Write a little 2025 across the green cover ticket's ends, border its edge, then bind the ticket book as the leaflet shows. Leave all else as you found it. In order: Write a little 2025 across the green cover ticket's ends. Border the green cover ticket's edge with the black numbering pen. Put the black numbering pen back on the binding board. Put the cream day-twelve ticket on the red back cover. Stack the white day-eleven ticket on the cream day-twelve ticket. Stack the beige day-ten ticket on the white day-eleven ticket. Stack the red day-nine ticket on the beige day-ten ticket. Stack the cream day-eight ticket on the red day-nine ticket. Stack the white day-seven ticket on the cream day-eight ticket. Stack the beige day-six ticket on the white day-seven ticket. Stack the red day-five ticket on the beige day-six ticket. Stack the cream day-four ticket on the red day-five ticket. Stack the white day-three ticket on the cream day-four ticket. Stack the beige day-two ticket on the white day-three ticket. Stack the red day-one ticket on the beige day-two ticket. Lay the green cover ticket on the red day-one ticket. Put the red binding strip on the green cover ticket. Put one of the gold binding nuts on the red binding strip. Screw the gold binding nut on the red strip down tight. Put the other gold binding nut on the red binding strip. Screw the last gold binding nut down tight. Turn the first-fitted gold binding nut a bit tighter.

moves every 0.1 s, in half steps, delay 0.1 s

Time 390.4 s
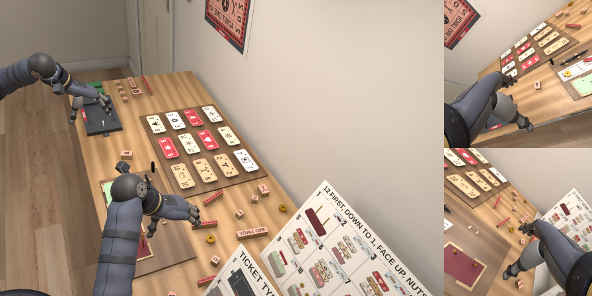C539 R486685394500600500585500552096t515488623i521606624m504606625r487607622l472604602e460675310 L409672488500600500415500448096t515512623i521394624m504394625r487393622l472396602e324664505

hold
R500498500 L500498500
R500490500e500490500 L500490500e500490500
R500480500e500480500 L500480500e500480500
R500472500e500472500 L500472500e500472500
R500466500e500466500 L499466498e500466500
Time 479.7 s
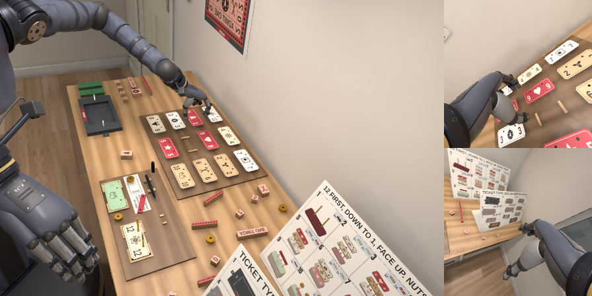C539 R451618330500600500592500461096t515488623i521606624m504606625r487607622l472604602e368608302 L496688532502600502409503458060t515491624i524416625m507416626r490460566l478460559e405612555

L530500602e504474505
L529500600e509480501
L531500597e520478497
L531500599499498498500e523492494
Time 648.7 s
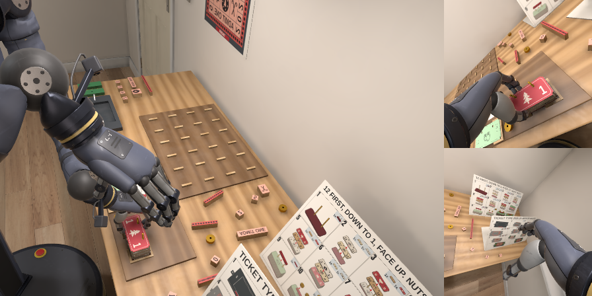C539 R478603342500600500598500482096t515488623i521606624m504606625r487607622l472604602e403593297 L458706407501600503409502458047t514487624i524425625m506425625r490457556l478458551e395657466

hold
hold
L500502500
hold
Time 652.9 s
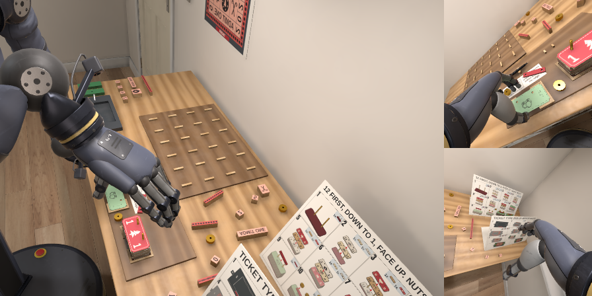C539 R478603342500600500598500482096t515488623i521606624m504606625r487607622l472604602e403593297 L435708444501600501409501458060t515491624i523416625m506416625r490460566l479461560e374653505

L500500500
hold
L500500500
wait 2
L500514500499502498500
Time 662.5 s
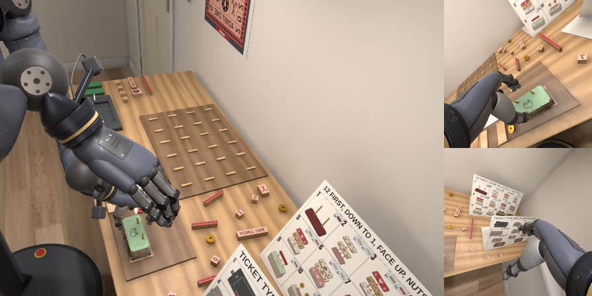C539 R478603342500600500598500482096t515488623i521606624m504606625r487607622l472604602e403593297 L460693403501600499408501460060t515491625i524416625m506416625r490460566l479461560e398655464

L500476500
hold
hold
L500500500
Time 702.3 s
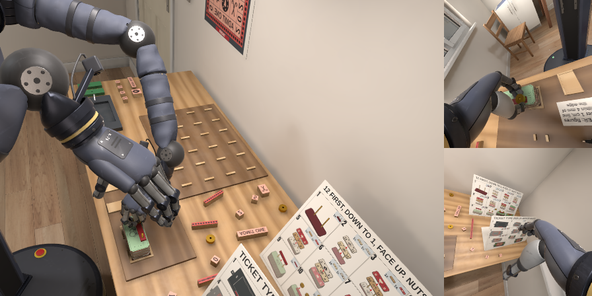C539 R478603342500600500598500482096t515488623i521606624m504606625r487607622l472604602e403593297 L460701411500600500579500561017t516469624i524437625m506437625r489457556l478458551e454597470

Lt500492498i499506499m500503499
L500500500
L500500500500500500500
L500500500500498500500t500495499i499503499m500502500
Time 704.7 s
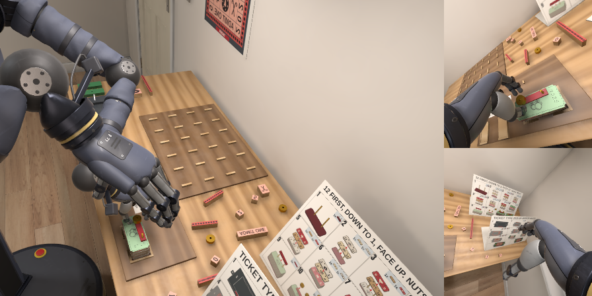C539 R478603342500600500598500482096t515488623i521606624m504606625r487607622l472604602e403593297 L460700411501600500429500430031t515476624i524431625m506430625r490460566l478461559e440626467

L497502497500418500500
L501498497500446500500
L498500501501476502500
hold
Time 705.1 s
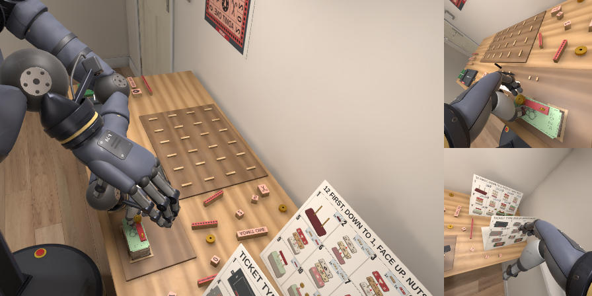C539 R478603342500600500598500482096t515488623i521606624m504606625r487607622l472604602e403593297 L460700411500600500474500404031t515476624i524431625m506430625r490460566l478461560e437628459

hold
hold
Lt500496500i500504500m500504500
hold
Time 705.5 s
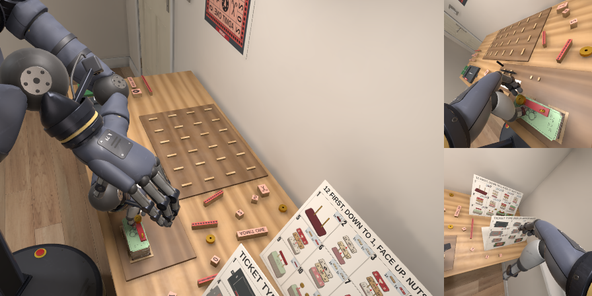C539 R478603342500600500598500482096t515488623i521606624m504606625r487607622l472604602e403593297 L460701411500600500474500403030t515476624i524431625m506430625r490460566l478461560e437628459

Lt500496500i500504500m500504500
Lt500496500i500504500m500504500
Lt500499500i500501500m500501500
Lt500493498i499502499m500502499r500500499l501500499
Lt501484495i499506498m500506497r500500497l501500497
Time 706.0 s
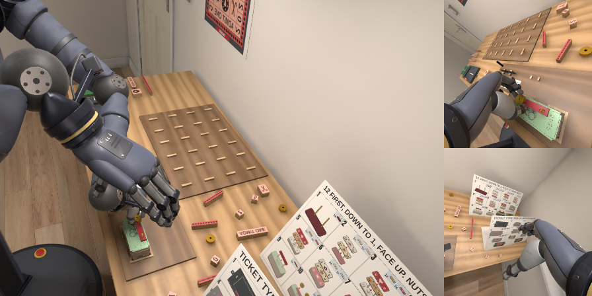C539 R478603342500600500598500482096t515488623i521606624m504606625r487607622l472604602e403593297 L460701411500600500474500403021t516472624i524436625m506435625r490460566l478461559e437628459

Lt502477492i498510497m500509496
Lt501486496i499506498m500506498r500500497
Lt501486496i499507498m500507498r500500497l501499497
L501500502499514498500m500506498
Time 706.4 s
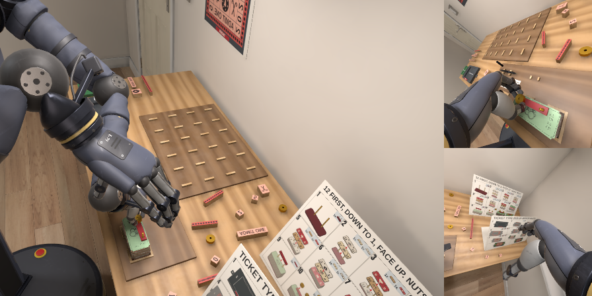C539 R478603342500600500598500482096t515488623i521606624m504606625r487607622l472604602e403593297 L460701411500600500474500403017t516469624i523437624m506437624r490460562l479461556e437628459

L501500502499538498500r500500497
L501500502500564500500t500487497i499505499m500505499r500499497l500500498e520480531
L500500500500584500500t500488497m500504499l500500498
L501500502500594500500r500499497l500500498e531462551
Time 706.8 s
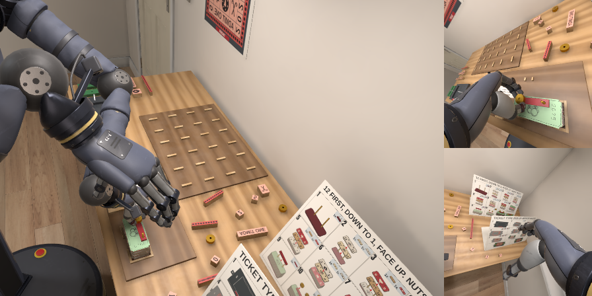C539 R478603342500600500598500482096t515488623i521606624m504606625r487607622l472604602e403593297 L460701411500600500435500424017t516469624i523437625m506437625r490459559l479460553e441624466

L501500502500598500500t500488496m500505498l500499498
L503502501500600500500r500499498e529452558
L502502499500600500500
L500500500500598500500t499489497r499498499l500499499e524446555
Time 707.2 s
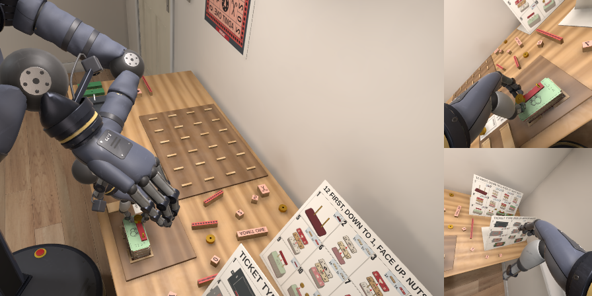C539 R478603342500600500598500482096t515488623i521606624m504606625r487607622l472604602e403593297 L460701411501600500401501489017t516469624i523437625m506437624r490459556l479459551e447614478

L502500499498598501500
L502502499499598503500
L503500501501600502500e506456551
L503500501498600501500e503464544
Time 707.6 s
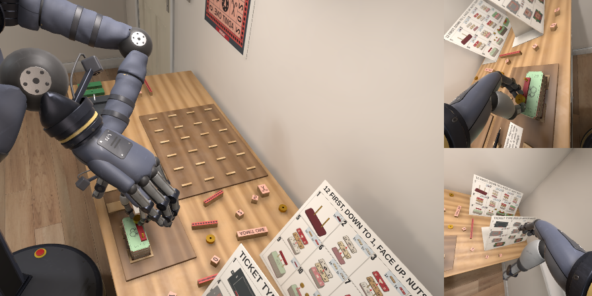C539 R478603342500600500598500482096t515488623i521606624m504606625r487607622l472604602e403593297 L460701411500600501420499560017t516469624i523438625m506437624r490457556l478458551e450603489

L502502499498598501500
L503500497498598501500t500490497i500504499m500504499
L503500497498600501500
L503500497498600501500
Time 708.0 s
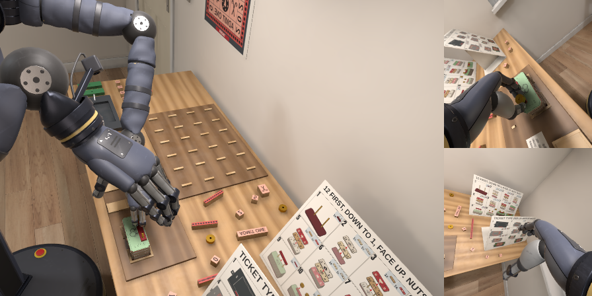C539 R478603342500600500598500482096t515488623i521606624m504606625r487607622l472604602e403593297 L460701411500600500482500598017t516469624i524438625m506437625r490457556l478458550e454592486

L503500497501598502500e512474426
L502500495501598502500e503504442
L501500496500600500500e497532455
L499500498500590500500e494548464
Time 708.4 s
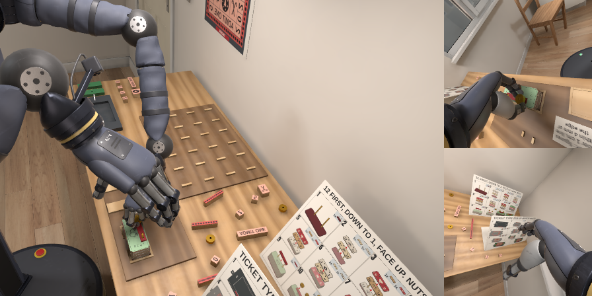C539 R478603342500600500598500482096t515488623i521606624m504606625r487607622l472604602e403593297 L460701411500600499555501584017t516469624i524438625m506437625r490457556l478458550e455591474

L499502498503574501500t499491498e489550470
L499502498503550501500
hold
L500502500500504500500i499503499e498508501
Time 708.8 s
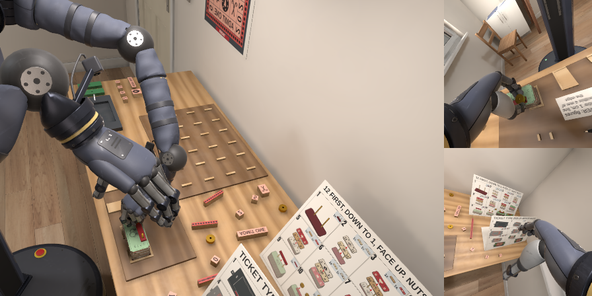C539 R478603342500600500598500482096t515488623i521606624m504606625r487607622l472604602e403593297 L460701411500600500582500557017t516470624i524438625m506437625r490457556l478458550e453598469

L500500500t500492498m500503499
hold
hold
L499502498500496500500t500496499i500502499m500502499
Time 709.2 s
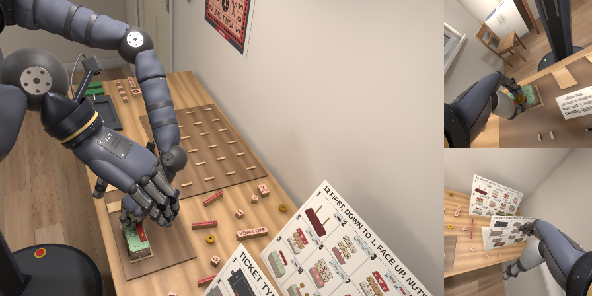C539 R478603342500600500598500482096t515488623i521606624m504606625r487607622l472604602e403593297 L460701411499600500582500557017t515469624i523437625m506437625r490457556l478458550e453598470

L500502500500488500500t499500500i500501500m500501500e499506515
L500500500500466500500t500501500i500498500m500498500
L502500499500442500500t500503500i500497500m500497500
L502500499500418500500t501503500i500495500m500496500
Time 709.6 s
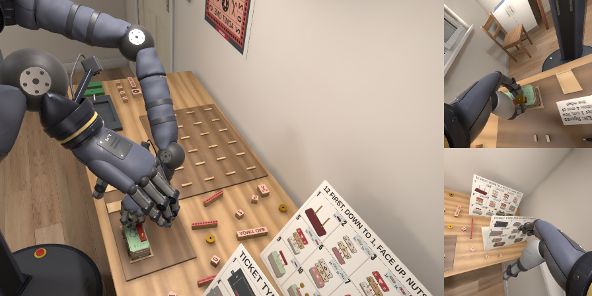C539 R478603342500600500598500482096t515488623i521606624m504606625r487607622l472604602e403593297 L460701411499600501566500575021t515471624i524435625m506435625r490457556l478458550e454598476

L500500500499400498500t500504500m500496500
L498498501499392498500i500497500r500501501l500501501
L499498498498390501500r500501502l501503503
L501498497498390501500t500501500m500499500r500502506l500501504e505476485
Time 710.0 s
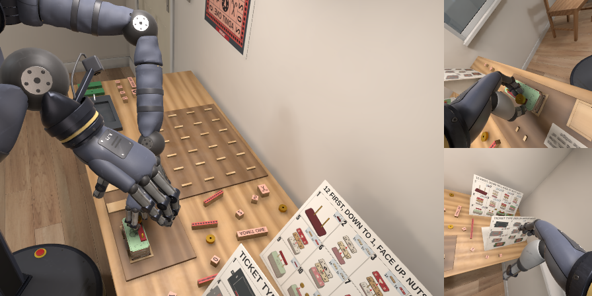C539 R478603342500600500598500482096t515488623i521606624m504606625r487607622l472604602e403593297 L460701410499600500493500600029t515475624i524432625m506431625r490458557l478460552e455590482

L502500499499392498500t500501500i500499500r500501504l500501503e499506498
L499502504501392497500l501500506e487552528
L497502503502392499500r500500502l501501504e471596542
L498502505503390501500l501500504
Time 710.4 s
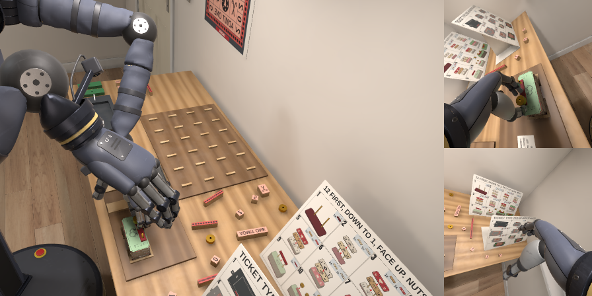C539 R478603342500600500598500482096t515488623i521606624m504606625r487607622l472604602e403593297 L461701410500600499422501563031t515476624i524431625m506430625r490459561l479461558e452600487

L498502505501390502500r500500502
L497500499500392500500r500500502l500500501
L499502496502392499500r500500502e474568439
L499502496502390499500r500500502
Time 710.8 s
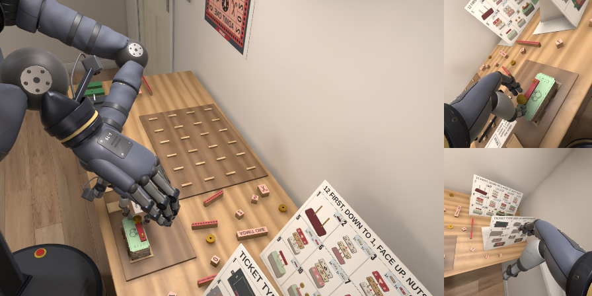C539 R478603342500600500598500482096t515488623i521606624m504606625r487607622l472604602e403593297 L460701411500600499401500485030t515476624i524431625m506430625r490459564l478461559e446616480

L499500496502390499500r500500502e470554428
L497500499500390500500
L499502496500394500500e471534432
L497502497501410502500
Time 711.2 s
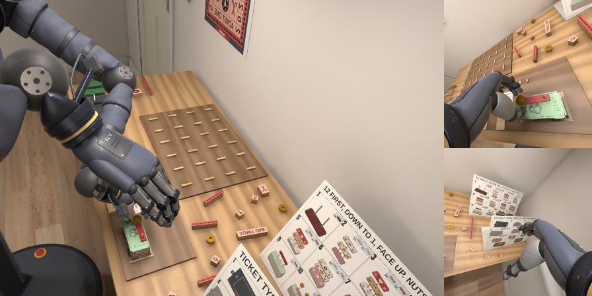C539 R478603342500600500598500482096t515488623i521606624m504606625r487607622l472604602e403593297 L460701411501600499444500417030t515476624i524431625m506430625r490459566l478461559e439626465

L499500496503430501500
L500500500502460499500e491506476
L500500500500488500500
hold
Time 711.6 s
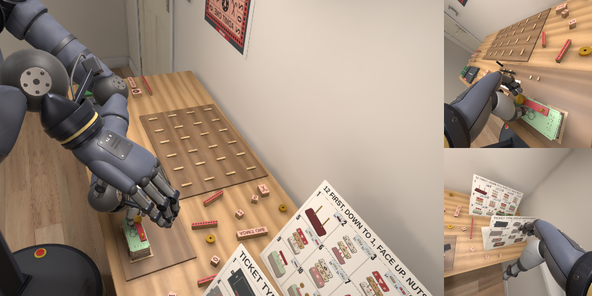C539 R478603342500600500598500482096t515488623i521606624m504606625r487607622l472604602e403593297 L460701411500600500474500403030t515476624i524431625m506430625r490459566l478461559e437628459

hold
L500500500t500496500i500503500m500504500
hold
Lt500496500i500503500m500504500
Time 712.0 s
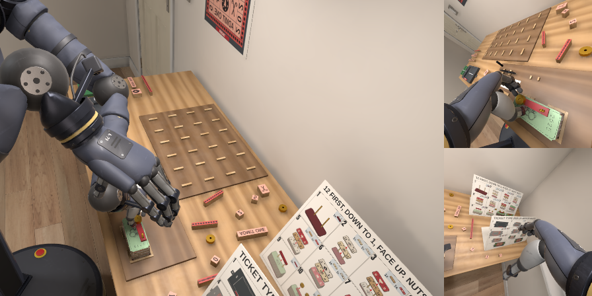C539 R478603342500600500598500482096t515488623i521606624m504606625r487607622l472604602e403593297 L460701411500600500474500403026t515474624i524433625m506433625r490459566l478461559e437628459

Lt500496500i500503500m500504500
Lt500501500i500503500
Lt500500499i500499500m500499500
Lt500493498i500501500m500502499r500500499
Lt501483495i499506498m499507497r500500497l501500498
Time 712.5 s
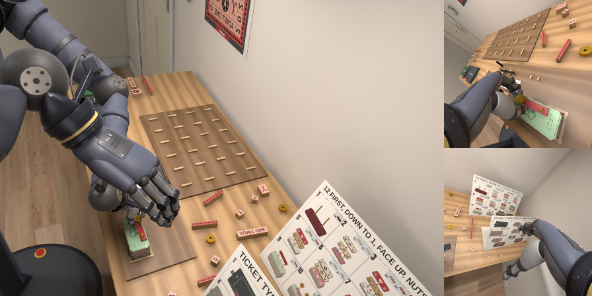C539 R478603342500600500598500482096t515488623i521606624m504606625r487607622l472604602e403593297 L460701411500600500474500404022t515472624i524435625m506436625r490459566l478461559e437628459

Lt502474492i498512497m499512496
Lt503471489i498513496m499514494r500500497l501499497
L501500502500504500500t503473490i499511497m500512495r500500497
L501500502500524500500t502476491i499510497l501500498
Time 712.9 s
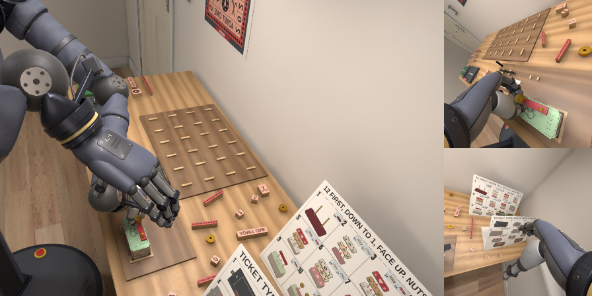C539 R478603342500600500598500482096t515488623i521606624m504606625r487607622l472604602e403593297 L460701411500600500473500404016t515469624i523437625m506438624r490459562l479460556e437628459

L501498502499550498500t501480493i499508497m500510496r500500497l500500498
L501500502499574498500t501483495i499507498m500508497l500500498e523476541
L501500502500592500500t500486496i499505499m500506498r500499497l500500498
L501500502501598502500t500488497i499504499r500499497l500499498
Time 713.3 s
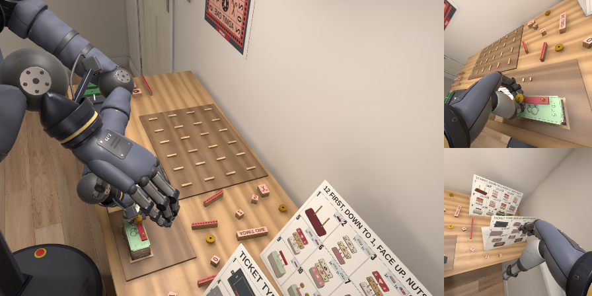C539 R478603342500600500598500482096t515488623i521606624m504606625r487607622l472604602e403593297 L460701411501600500428500430017t516469624i524437625m506437625r490459559l479460554e442624468

L500500500500598500500t500490497m500505498l500499498e529454558
L502500499500598500500t500491498i499503499m500504499r500499498
L502500499500600500500t500492498i500502499m500504498l500499499e526444556
L502500499498600501500r500499499l500499499
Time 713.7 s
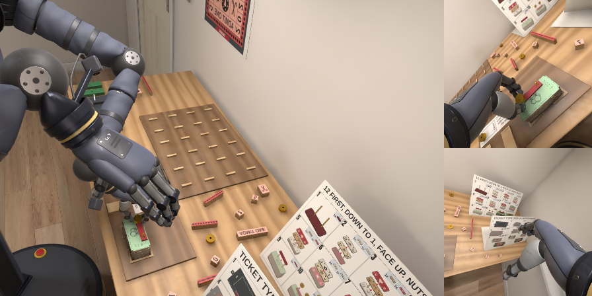C539 R478603342500600500598500482096t515488623i521606624m504606625r487607622l472604602e403593297 L460701411500600500400500498018t515470624i523437625m506437625r490458557l478459552e447613480

L502500499498598501500r499499499e518442551
L502500499500598500500e510454552
L502500499500600500500t499489497i499504499
L502500499499600503500t499488496m499505498e508456529
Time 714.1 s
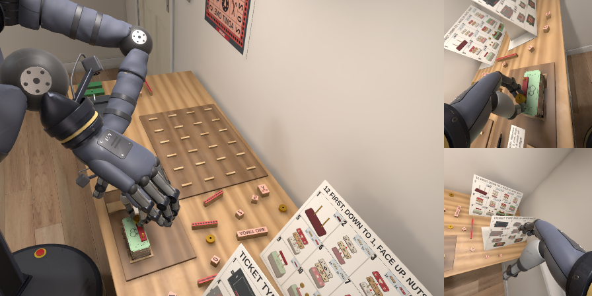C539 R478603342500600500598500482096t515488623i521606624m504606625r487607622l472604602e403593297 L460701411500600501426500567018t516469624i524436625m507437625r489457556l478458551e450603490

L501500497499598503500t499487496i499506499m499506498
L501500497498598501500m500507498
L501498496498598501500t500487496i499507498
L501498497498598501500e517462424
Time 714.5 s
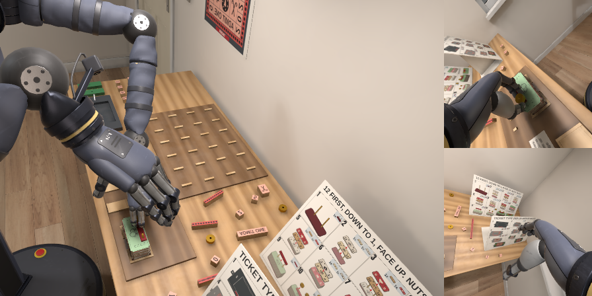C539 R478603342500600500598500482096t515488623i521606624m504606625r487607622l472604602e403593297 L460701411501600500492500600017t515469624i523436625m506437625r489457556l478458551e454590484

L501498496501600502500t500488497i499506499e507486432
L501498496501600502500t500488497i500505499m500505498e499514445
L497500499501596502500t500489497e493540462
L498500501500582500500t500491498i500504499m500503499e492548471
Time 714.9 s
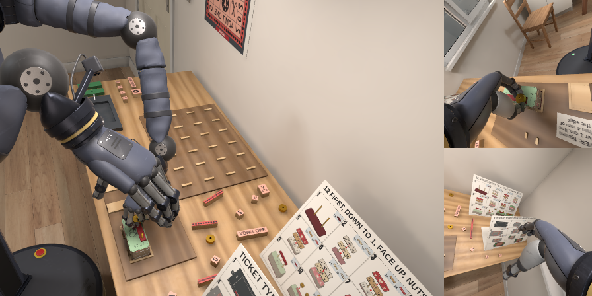C539 R478603342500600500598500482096t515488623i521606624m504606625r487607622l472604602e403593297 L460701410500600499562500578016t515469624i524436625m507438625r489457556l478458551e455592472

L498500501502562499500t499493498i499503499m500502499e491542480
L498500501503534501500t499496499i499502499m500501499
Lt499498499i499501499r500500502l501501501
Lt500498499r500501503l501501502
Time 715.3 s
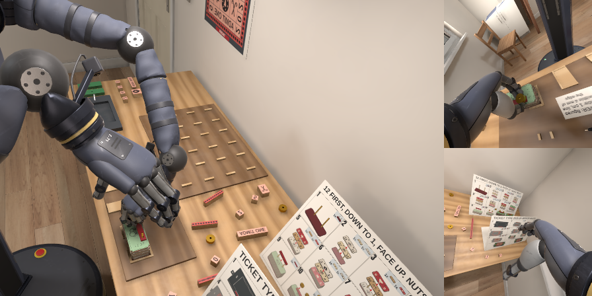C539 R478603342500600500598500482096t515488623i521606624m504606625r487607622l472604602e403593297 L460701411500600501582500557018t514469624i524435625m507437625r489457556l478458551e453598469

Lt500497499i500502500m500502500l501501503
Lt501493498i500504499m500503499l500500501
Lt501490498i500505499m499504499r500499499l500500499
L500500500500498500500t501495499i500502499m500502499r500500499l500500499
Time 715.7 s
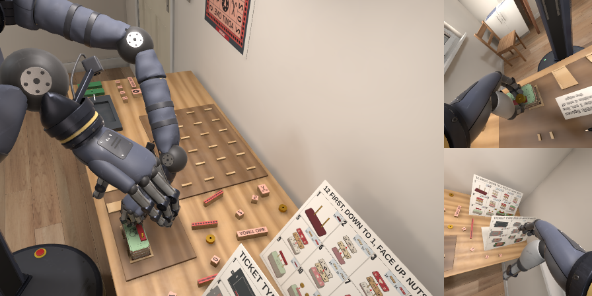C539 R478603342500600500598500482096t515488623i521606624m504606625r487607622l472604602e403593297 L460701411500600501582500557017t514469624i524436625m506438625r490458559l478459553e453598469

L500500500500494500500t500501500i500499500m500499500e499502509
L498500501500480500500t500502500i499498500m501498500r500500501e498508530
L498500501500456500500t500503500i499496500m500497500l500500501e497510556
L501500502499430498500t500504500i500495500m500496500
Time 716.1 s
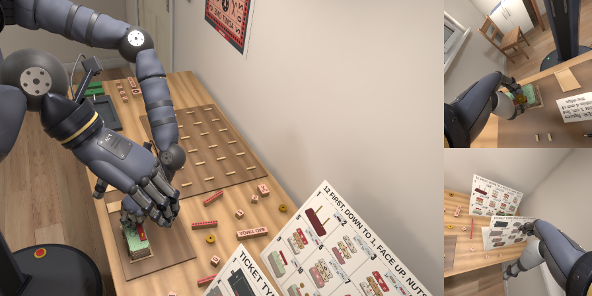C539 R478603342500600500598500482096t515488623i521606624m504606625r487607622l472604602e403593297 L460701411500600501571500571022t514472624i523434625m507436625r490458559l478459553e453599475

L501498502497408499500i500497500
L500498500498394501500m500496500r500501501l501500501
L499498496498390501500t501502500r500500502l501502503
L499498496500390500500r500500502
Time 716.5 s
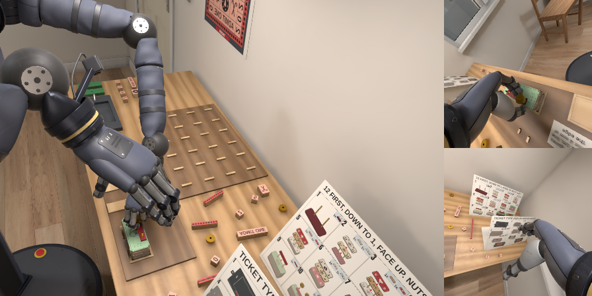C539 R478603342500600500598500482096t515488623i521606624m504606625r487607622l472604602e403593297 L460701410499600500503500600029t514475624i523431625m507431625r490458560l478460554e454592484

L502498499499390498500i500499500r500500502l501501503e509470465
L503500503499390498500r500500502e497518503
L500502506502390499500r500500502l500500502e484568531
L500502506503392501500r500500502l500500502e468606541
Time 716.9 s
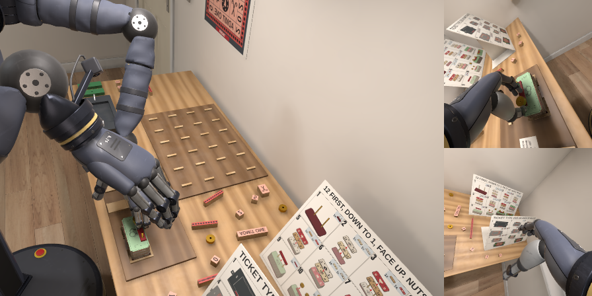C539 R478603342500600500598500482096t515488623i521606624m504606625r487607622l472604602e403593297 L460700410500600498428501570031t515477624i523430625m507431625r490458563l479461557e454594483

L498502507503392501500e462614518
L498504505504390501500r500500502
L497502499502390499500r500501501l500500501e472574446
L499502496502390499500r500501501
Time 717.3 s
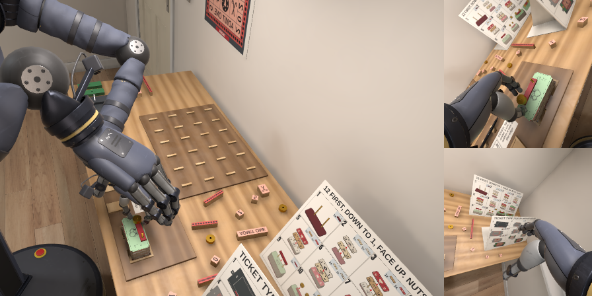C539 R478603342500600500598500482096t515488623i521606624m504606625r487607622l472604602e403593297 L460701411500600499400500495031t515476624i523430625m507431625r490459565l479461559e447615481

L499500496502390499500r500501501e471556430
L497502499503392501500
L498500501501392502500e469542432
L497502499500400500500e476526439
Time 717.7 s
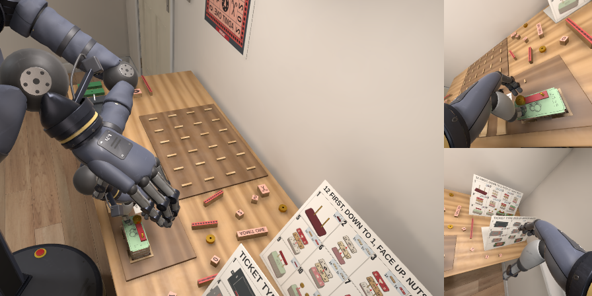C539 R478603342500600500598500482096t515488623i521606624m504606625r487607622l472604602e403593297 L460701411500600499436499423031t515476624i523430625m507431625r490460566l478461559e440626467

L499500496502418499500
L499500498503446501500
L498500501500476500500
hold
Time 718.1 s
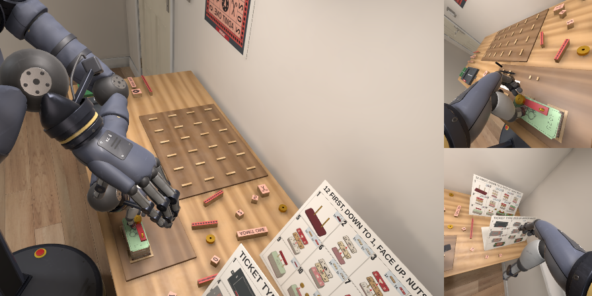C539 R478603342500600500598500482096t515488623i521606624m504606625r487607622l472604602e403593297 L460701411500600500474500403031t515476624i523430625m507431625r490460566l478461559e437629460

hold
hold
Lt500496500i500504500m500504500
hold
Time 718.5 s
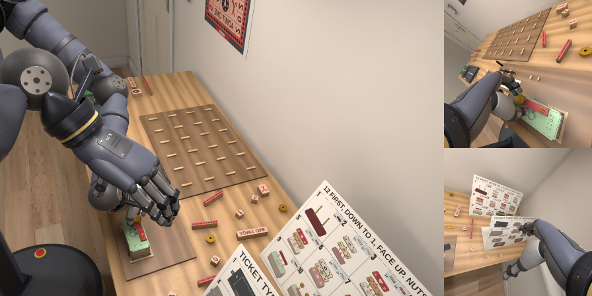C539 R478603342500600500598500482096t515488623i521606624m504606625r487607622l472604602e403593297 L460701411500600500474500403030t515476624i523431625m507431625r490460566l478461559e437629460

Lt500496500m500504500
Lt500497500i500504500m500504500
Lt500497500
Li500501500m500501500
Lt501489497i500503499m499503498r500500498l501499498
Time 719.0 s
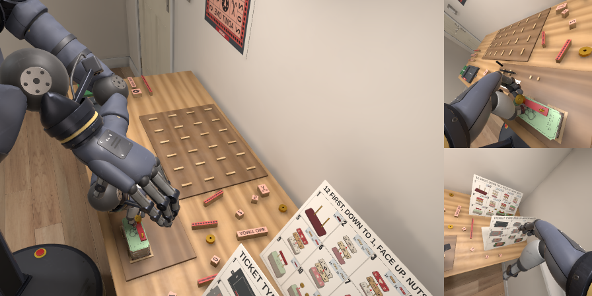C539 R478603342500600500598500482096t515488623i521606624m504606625r487607622l472604602e403593297 L460701411500600500474500403020t515472624i523436625m507437625r490460566l478461559e437629460

Lt501489497m499504498r500500497
L501500502500514500500t501493498i500502499m500502499l501499497
L501500502500538500500t501493498i499503499m500502499r500500497
L501500502500562500500t500491498i499505499m500503499r500500497l500500498e522478531
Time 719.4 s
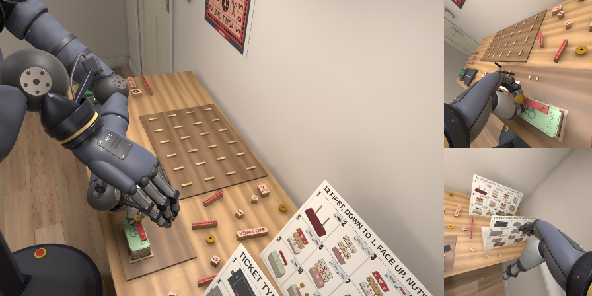C539 R478603342500600500598500482096t515488623i521606624m504606625r487607622l472604602e403593297 L460701411500600500461500408018t516469624i523436625m506437624r490459563l479460557e438628462

L501500502500584500500t500490497m500504499l500500498
L501500502500596500500t500488496i499507498m500506498r500500497l500500498
L500500500500598500500t500486496i499508498l500499498e530458555
L500500500500598500500t500485496i499509498m500506498r500499497l500499498
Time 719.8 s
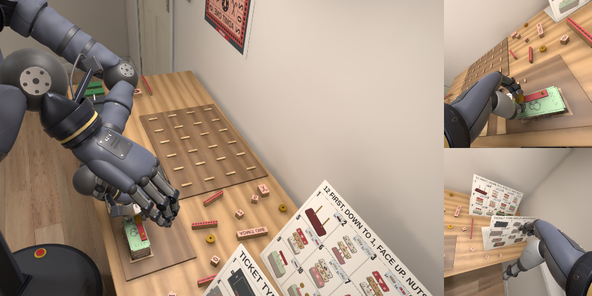C539 R478603342500600500598500482096t515488623i521606624m504606625r487607622l472604602e403593297 L460701411500600500412500453017t516469624i523436625m506438624r490460559l479460554e444620472

L502500499500598500500t500484495i499509497m500507498l500499498e528446556
L502500499500598500500r500499498l500499498
L502500499500598500500t500486496i499507498m500505499r500499498l500499498e521442552
L503500501499600503500t499487496i499506498
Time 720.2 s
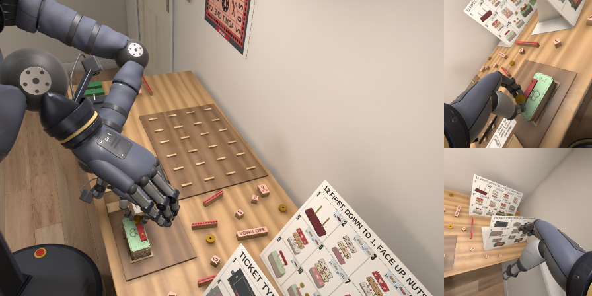C539 R478603342500600500598500482096t515488623i521606624m504606625r487607622l472604602e403593297 L460701411501600500403500526016t516469624i523437625m506439624r490458557l478458552e449609484

L502500499499600503500t499488497m500504499r500499499e506458553
L502500499498598501500t499489497i499505499m500503499e501470544
L502500499498598501500t499490498
L502500499498598501500t500491498
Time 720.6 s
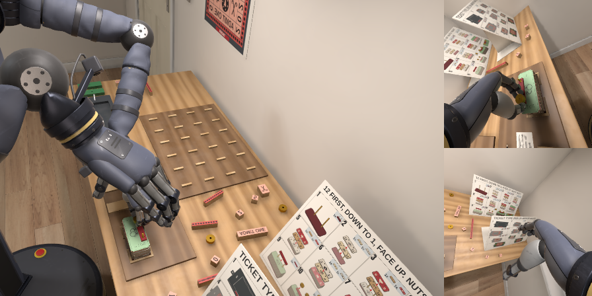C539 R478603342500600500598500482096t515488623i521606624m504606625r487607622l472604602e403593297 L460701411500600500447500585017t515469624i523436625m506438625r490458556l478458551e451599491

L501502497498598501500t499493498
L501502497500600500500t499494498i500504499m500502499
L501500497500600500500t499495498i500503499e513472423
L501500496501598502500l501500501e503504442
